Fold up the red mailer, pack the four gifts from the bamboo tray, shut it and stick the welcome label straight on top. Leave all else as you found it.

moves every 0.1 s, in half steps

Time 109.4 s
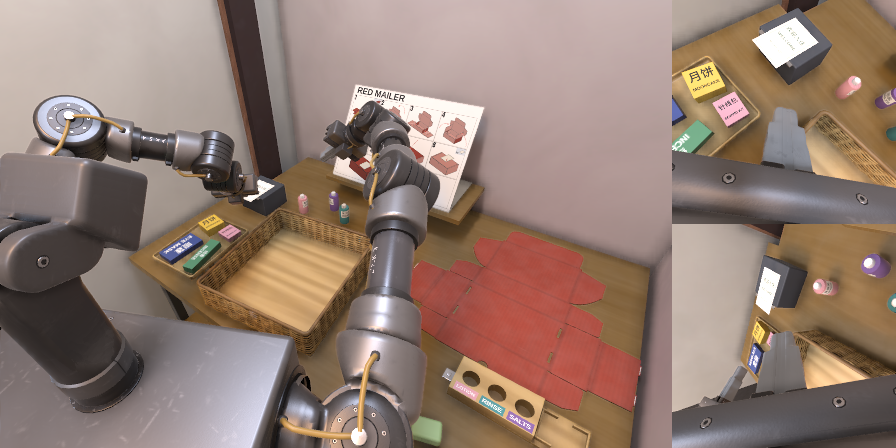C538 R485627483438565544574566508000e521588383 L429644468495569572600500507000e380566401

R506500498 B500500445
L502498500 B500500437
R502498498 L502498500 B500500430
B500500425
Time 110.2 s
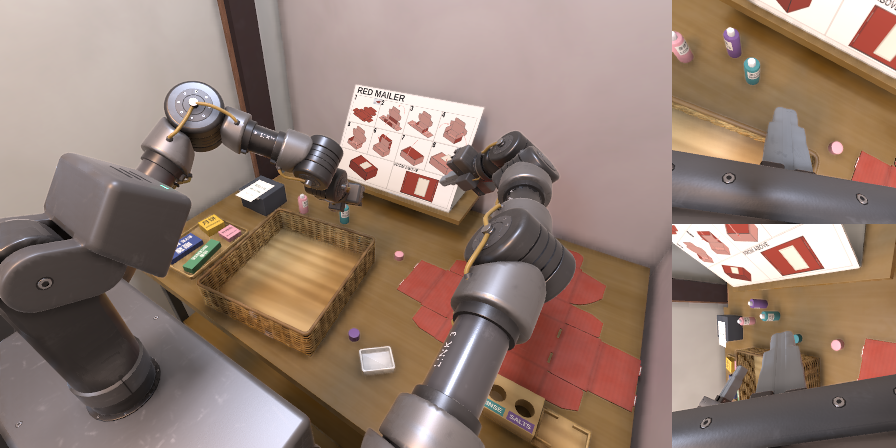C538 R557627447460565565571566478000e552588338 L499644455523569568595500468000e431566412

B500500424
B500500427
B500500434
B500500442
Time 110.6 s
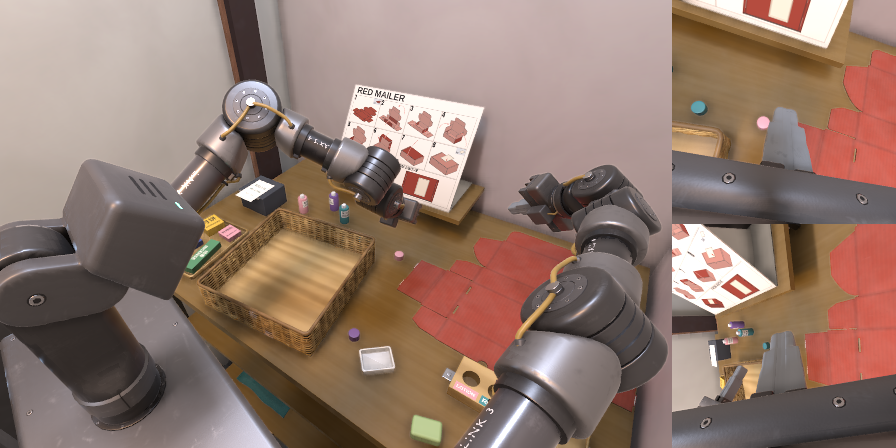C538 R591627412476564573564567462000e560588311 L537644434538569561585500447000e457566410

R496500502 L496500502 B500500450
B500500460
R496500504 B500500470
L496500502 B500500481
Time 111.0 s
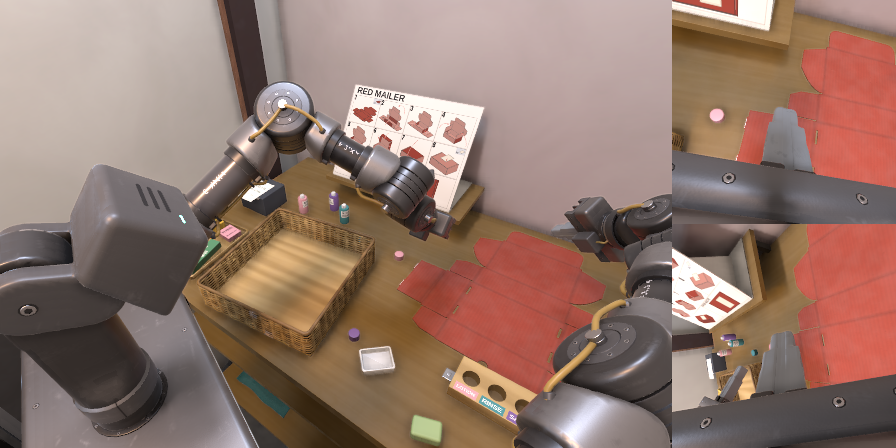C538 R604627394484564575560567455000e561588295 L552644422545569556578500438000e472566406

hold
R496500504 L496500504
hold
hold
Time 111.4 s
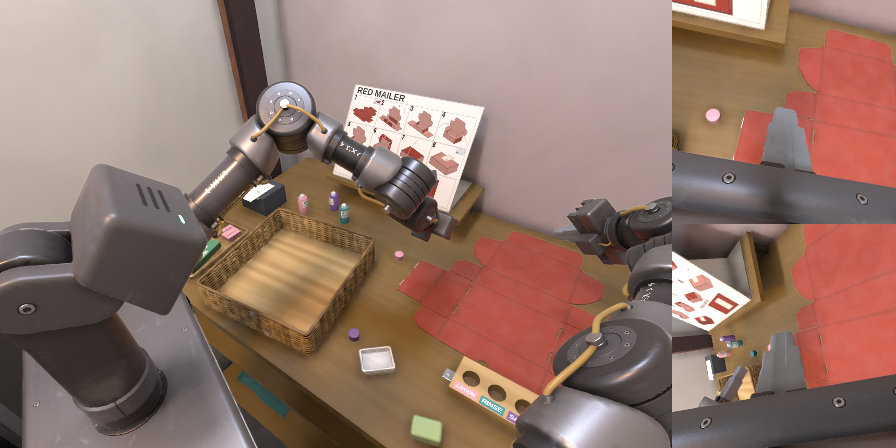C538 R604627394485565575560566455000e561588294 L552644422545569556578500437000e473566406

hold
R502498498
hold
hold
